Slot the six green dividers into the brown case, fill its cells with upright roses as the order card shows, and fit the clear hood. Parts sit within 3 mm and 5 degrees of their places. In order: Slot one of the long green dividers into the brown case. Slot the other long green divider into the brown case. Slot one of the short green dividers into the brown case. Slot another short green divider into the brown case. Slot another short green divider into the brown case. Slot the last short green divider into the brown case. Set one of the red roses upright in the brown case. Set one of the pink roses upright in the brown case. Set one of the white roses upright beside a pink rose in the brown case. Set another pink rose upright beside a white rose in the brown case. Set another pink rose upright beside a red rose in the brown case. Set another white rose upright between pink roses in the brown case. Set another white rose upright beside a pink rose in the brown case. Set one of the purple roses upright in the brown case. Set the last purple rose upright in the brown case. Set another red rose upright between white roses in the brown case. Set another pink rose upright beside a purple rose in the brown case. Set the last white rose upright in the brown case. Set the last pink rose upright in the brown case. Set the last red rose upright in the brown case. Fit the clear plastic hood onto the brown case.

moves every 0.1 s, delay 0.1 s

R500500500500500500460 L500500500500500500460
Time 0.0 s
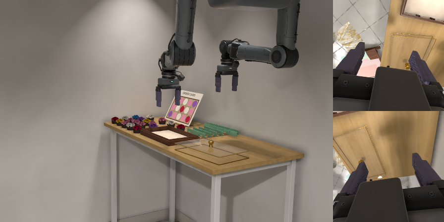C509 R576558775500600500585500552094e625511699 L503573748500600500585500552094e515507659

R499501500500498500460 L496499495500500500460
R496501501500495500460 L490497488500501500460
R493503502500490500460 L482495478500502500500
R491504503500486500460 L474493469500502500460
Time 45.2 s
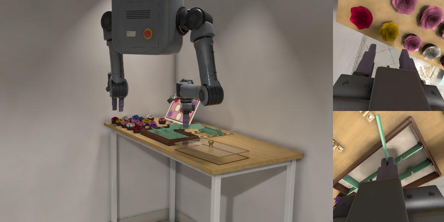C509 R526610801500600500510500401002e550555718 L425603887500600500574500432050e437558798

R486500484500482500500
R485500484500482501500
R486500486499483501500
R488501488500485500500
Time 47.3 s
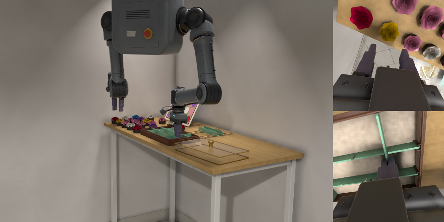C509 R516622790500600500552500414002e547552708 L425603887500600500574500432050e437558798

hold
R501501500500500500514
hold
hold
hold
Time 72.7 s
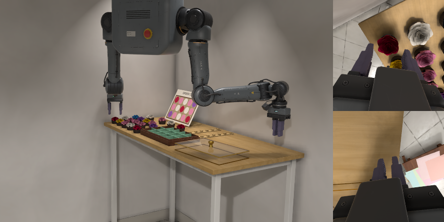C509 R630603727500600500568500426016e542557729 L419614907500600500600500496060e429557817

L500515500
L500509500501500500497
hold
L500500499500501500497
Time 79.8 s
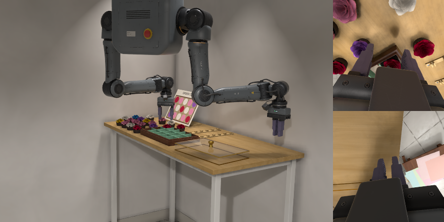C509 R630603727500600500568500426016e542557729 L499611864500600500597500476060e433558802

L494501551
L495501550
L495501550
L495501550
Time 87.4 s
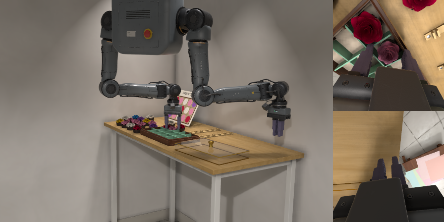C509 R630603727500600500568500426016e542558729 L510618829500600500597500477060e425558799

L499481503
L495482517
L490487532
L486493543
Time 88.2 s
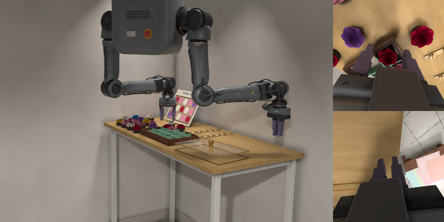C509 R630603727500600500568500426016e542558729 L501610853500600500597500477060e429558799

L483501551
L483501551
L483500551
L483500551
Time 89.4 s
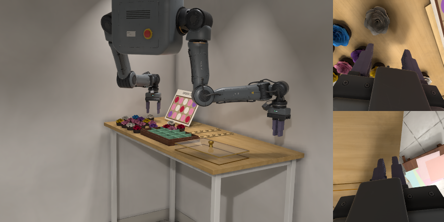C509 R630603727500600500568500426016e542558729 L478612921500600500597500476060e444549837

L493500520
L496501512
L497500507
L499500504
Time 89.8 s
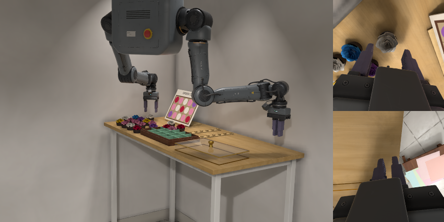C509 R630603727500600500568500426016e542558729 L474612931500600500597500476060e444543847

hold
hold
hold
L499509499500500500497
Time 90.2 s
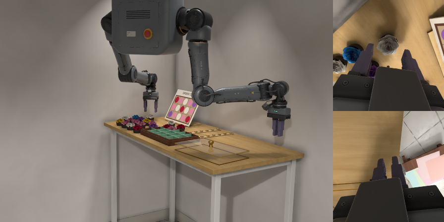C509 R630603727500600500568500426016e542558729 L474612932500600500597500477060e444543848

L499517498
L499519498
L500516500
L500509501
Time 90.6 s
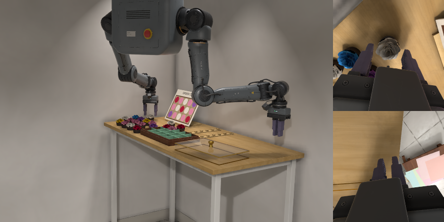C509 R630603727500600500568500426016e542558729 L474619931500600500597500477058e444542848

L500503500500500500497
L500500500
L500500500500500500497
hold
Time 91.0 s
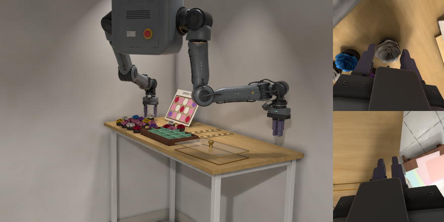C509 R630603727500600500568500426016e542558729 L474620931500600500597500476051e445542849

L500500500500500500497
hold
L500500500500500500497
hold
L500498500500500500497
L500489500500500500497
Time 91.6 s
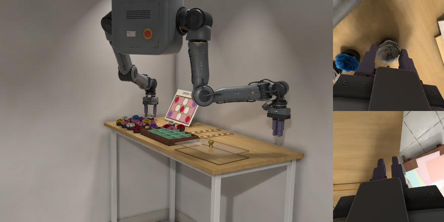C509 R630603727500600500568500426016e542558729 L474620931500600500597500476047e445542849

L500479499500500500497
L501467496500500500497
L504460490500500500497
L510471474500500500497
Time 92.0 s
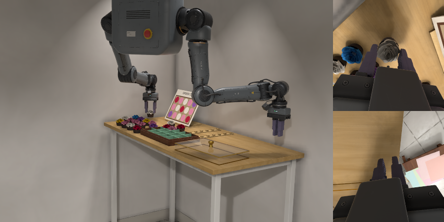C509 R630603727500600500568500426016e542558729 L474611931500600500597500476044e444544846

L515488458499500500497
L518498449499500500497
L519501449500500500497
L519501451500500500497
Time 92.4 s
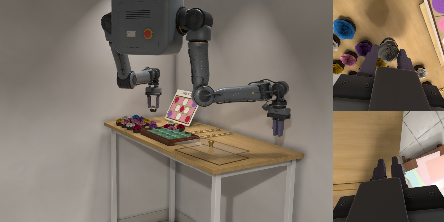C509 R630603726500600500568500426016e542558729 L480603915500600500597500477042e444551832

L518501450499500500497
L518502449499500500497
L518502450499500500497
L518501451500500500497
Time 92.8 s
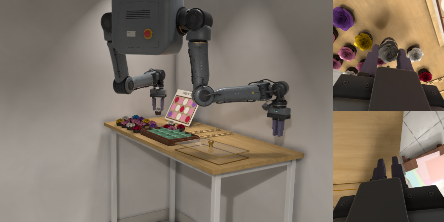C509 R630603727500600500568500426016e542558729 L488603893500600500597500476039e441556816

L518501451500500500497e491503473
L518501450499500500497e491502475
L519501450499500500497
L518501451500500500497
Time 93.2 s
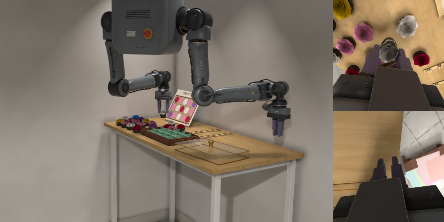C509 R630603727500600500568500426016e542557729 L497603870500600500597500477037e436558804

L518501451500500499497
L518501450499500499497
L518501450499500500497
L518500451500501500497
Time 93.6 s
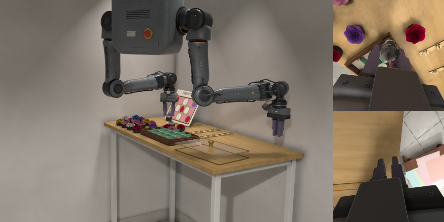C509 R630603727500600500568500426016e542557729 L506604845500600500597500477035e429558798

L518500452500500500497
L516501456499500500497
L514501462499500500497
L511500472500500500497
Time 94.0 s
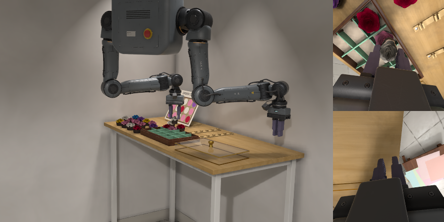C509 R630603727500600500568500426016e542557729 L513604827500600500597500476034e427558799

L507500481500500500497
L504500488499500500497
L503500493499500499497
L502500496500500499497
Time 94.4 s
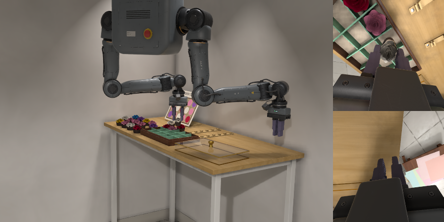C509 R630603727500600500568500426016e542557729 L517604817500600500597500477033e428558800

L500500499500500500497
L500500501500500500497
L500500500500500500497
L500500500500500500497
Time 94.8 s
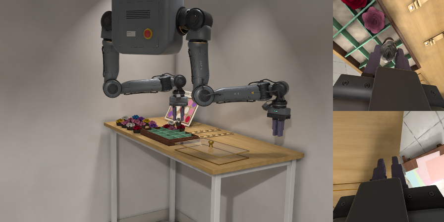C509 R630603727500600500568500426016e542557729 L517604816500600500597500477032e428558799

L500500500500500500497
L500502500500500500497
L499508500500500500497
L499516499500500500497
L499523499500500500497
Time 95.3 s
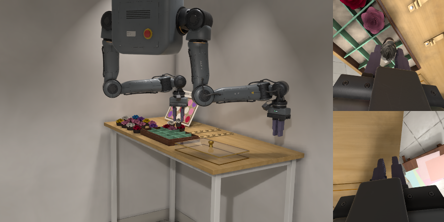C509 R630603727500600500568500426016e542557729 L517606816500600500597500477031e428558800

L500527500500500500497
L500523500500500500497
L500515500500500500497
L500508500500500500497
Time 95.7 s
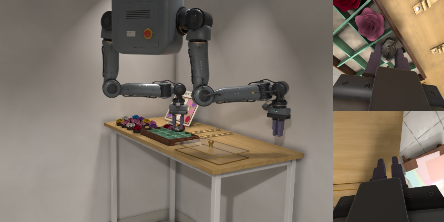C509 R630603727500600500568500426016e542557729 L517616816500600500597500477030e428558800

hold
hold
L501501500500500500530
hold
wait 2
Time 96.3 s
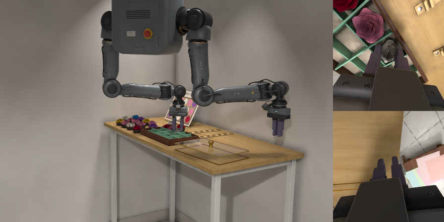C509 R630603727500600500568500426016e542557729 L517618816500600500597500477030e428558800

hold
hold
hold
hold
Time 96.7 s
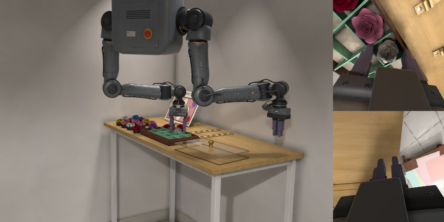C509 R630603727500600500568500426016e542557729 L517618816500600500597500477060e428558800

L500498500
L500489500
L498482502
L489482512
L478487523
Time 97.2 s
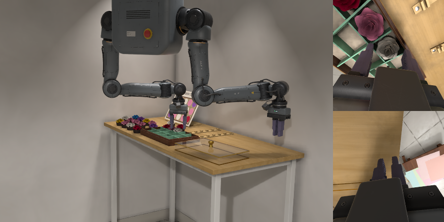C509 R631603727500600500568500426016e542557729 L516613817500600500597500477060e426558799

L470493532
L466499537
L465501539
L465501539
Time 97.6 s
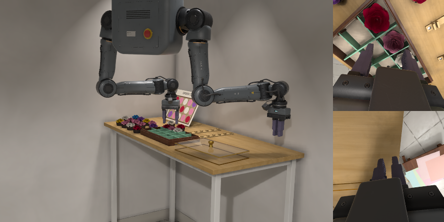C509 R630603727500600500568500426016e542557729 L502611832500600500597500477060e419557794

L465501539
L465501539
L465501539
L465501539
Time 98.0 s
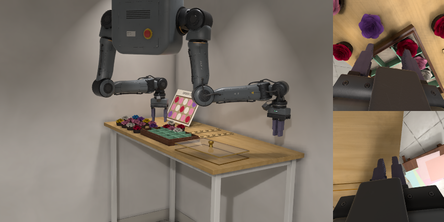C509 R630603727500600500568500426016e542557729 L486611849500600500597500477060e420556788

L466501539
L466501539
L465501540
L465501539
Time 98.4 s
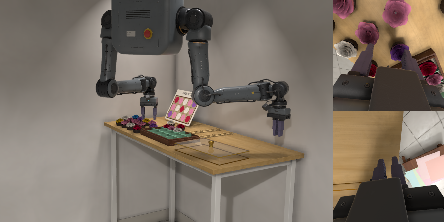C509 R630603727500600500568500426016e542557729 L472611864500600500597500477060e425557787

L469500535
L474500529
L481500522
L487500516
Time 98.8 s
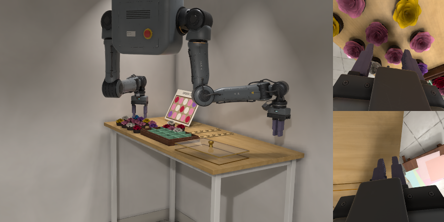C509 R630603727500600500568500426016e542557729 L457612880500600500597500477060e431558794

L492500510
L495500506
hold
L499500500
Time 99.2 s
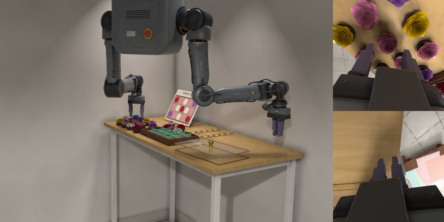C509 R630603727500600500568500426016e542557729 L454612884500600500597500477060e432558797

hold
hold
hold
L500509501500500500497
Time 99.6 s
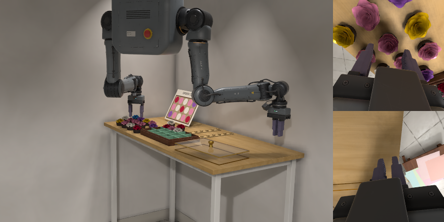C509 R630603727500600500568500426016e542557729 L454612884500600500597500477060e431558797

L499518501
L499519500
L500516500
L500509500500500500497
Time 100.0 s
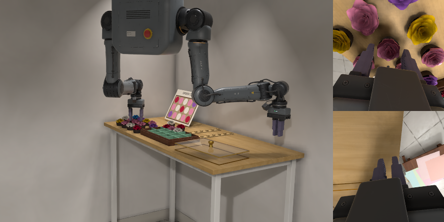C509 R630603727500600500568500426016e542557729 L453619884500600500597500477057e430558797

hold
L500500500500500500497
hold
L500500500500500500497
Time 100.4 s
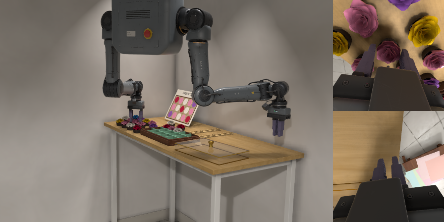C509 R630603727500600500568500426016e542557729 L453620884500600500597500477051e430558797

hold
L500500500500500500497
hold
L500500500500500500497
L500498500500500500497
L500490500500500500497
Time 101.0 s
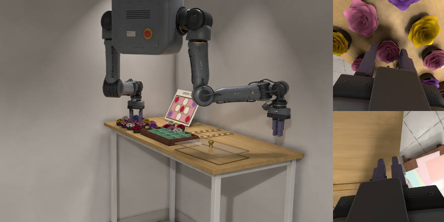C509 R630603727500600500568500426016e542557729 L453620884500600500597500477046e430558797

L501480499500500500497
L503468498500500500497
L506461493500500500497e512500494
L517470481500500500497e508499486
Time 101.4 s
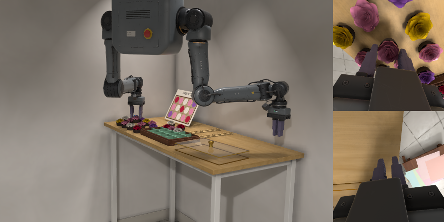C509 R630603727500600500568500426016e542557729 L454611884500600500597500477043e431558796

L527486468500500500497e497498480
L533496461499500500497e489497478
L534500460499500500497
L534501462
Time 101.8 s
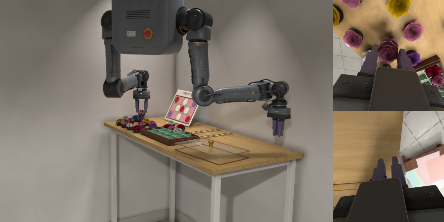C509 R630603726500600500568500426016e542557729 L465603872500600500597500477041e431557789

L534501461500500499497
L534501461500500499497
L534502460500500500497
L534501461500500500497
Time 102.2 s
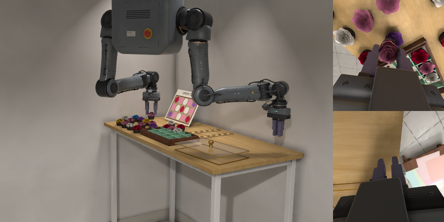C509 R630603727500600500568500426016e542557729 L480603854500600500597500477038e423556785

L534501461499501499497
L535501461499501499497
L535501461500500500497
L534501462500500500497
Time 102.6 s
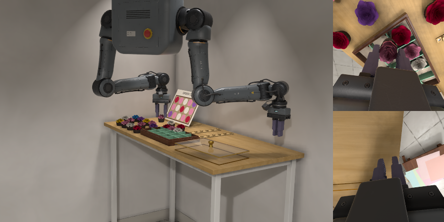C509 R630603727500600500568500426016e542557729 L495604837500600500597500476036e419556789

L534500462499500499497
L535501461499500499497
L534501462500500500497
L530500466500500500497
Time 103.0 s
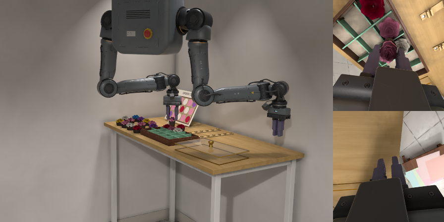C509 R630603727500600500568500426016e542557729 L511604819500600500597500476035e424558796

L526500471499500499497
L519501479499500499497
L513500485500500500497
L508500491500500500497
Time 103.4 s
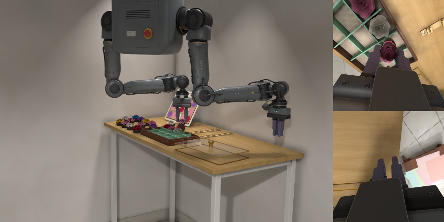C509 R630603727500600500568500426016e542557729 L522604807500600500597500476033e432558799

L505500494499500500497
L502500497499500500497
L501500499500500500497
L500500501500500500497
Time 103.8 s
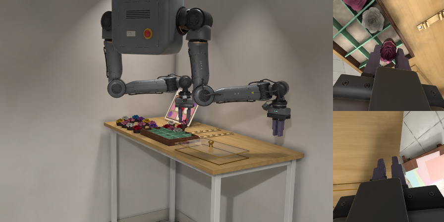C509 R630603727500600500568500426016e542557729 L525604804500600499597500476032e435558799

L500500501500500500497
L500500500500500500497
L500500500500500500497
L500501500500500500497
L500508500500500500497
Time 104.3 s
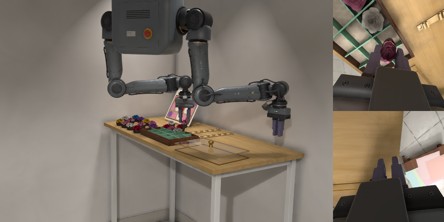C509 R630603727500600500568500426016e542557729 L525604804500600500597500476031e435558799

L500516500500500500497
L499523500500500500497
L500526500500500499497
L500523500500500499497
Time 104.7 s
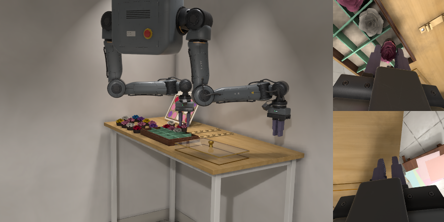C509 R630603727500600500568500426016e542557729 L525611804500600500597500476031e435558799

L500516500500500500497
L500508500500500500497
hold
L500500500500500500497
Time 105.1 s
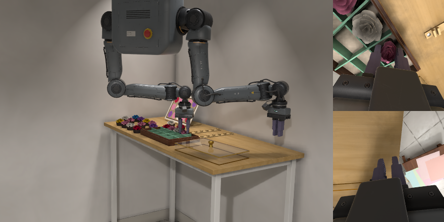C509 R630603727500600500568500426016e542557729 L525618804500600500597500476030e434558800

hold
L500500500500500500530
hold
hold
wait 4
